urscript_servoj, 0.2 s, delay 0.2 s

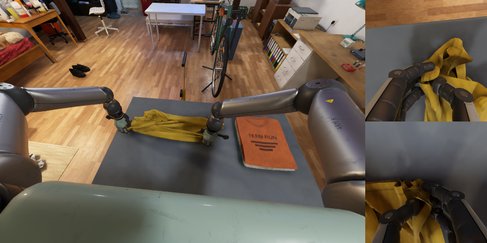R joints 86 21 -124 96 -54 -11 -7, 491 -119 19, 8 -1 -100, -98 17 -8, 4, tips 0 -9 144, 23 1 146, 0 12 145, -23 1 145. L joints 86 51 -123 81 -54 2 -69, 524 407 22, 0 0 -100, 98 -19 0, 1, tips 0 9 144, 23 5 143, 0 -9 149, -23 2 144. Torso joints 799. Base. Head 5 55. Camera 126 8 735, 57 5 -82, 9 -100 0
servoj([1.5037, 0.3721, -2.1680, 1.6697, -0.9419, -0.1985, -0.1248]) # right
rq_move(247) # right
set_thumb([0.000, -0.009, 0.144]) # right
set_index([0.023, 0.001, 0.146]) # right
set_middle([0.000, 0.012, 0.145]) # right
set_ring([-0.023, 0.001, 0.145]) # right
servoj([1.4956, 0.8917, -2.1444, 1.4192, -0.9381, 0.0377, -1.2044]) # left
rq_move(253) # left
set_thumb([0.000, 0.009, 0.144]) # left
set_index([0.023, 0.005, 0.143]) # left
set_middle([0.000, -0.009, 0.149]) # left
set_ring([-0.023, 0.002, 0.144]) # left
set_torso([0.799])
set_base([0.000, 0.000, 0.0000])
set_head([0.0878, 0.9582])

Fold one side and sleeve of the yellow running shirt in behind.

servoj([1.5087, 0.3740, -2.1665, 1.6718, -0.9477, -0.1951, -0.1231]) # right
rq_move(255) # right
set_thumb([0.000, 0.007, 0.135]) # right
set_index([0.023, -0.009, 0.141]) # right
set_middle([0.000, 0.003, 0.143]) # right
set_ring([-0.023, -0.004, 0.143]) # right
servoj([1.5047, 0.8959, -2.1400, 1.4253, -0.9498, 0.0398, -1.1957]) # left
rq_move(255) # left
set_thumb([0.000, -0.008, 0.135]) # left
set_index([0.023, 0.006, 0.142]) # left
set_middle([0.000, 0.008, 0.141]) # left
set_ring([-0.023, 0.006, 0.142]) # left
set_base([0.000, 0.000, -0.0001])
